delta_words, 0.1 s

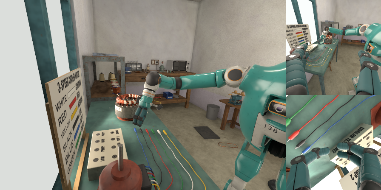R -12 317 541, -28 91 -29, -25 -36 -90, 16, tips 0 -17 129, 12 16 130, -12 16 130. L 421 97 157, -50 7 86, 87 3 50, 126, tips 0 75 145, 12 -74 147, -12 -74 147. Camera 405, 1 29 96, 100 -3 0

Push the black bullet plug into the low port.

R right 6 up 4 away 30 tipaway 8 cw 4 tipright 6t500500500i500500500m500500500 L right 0
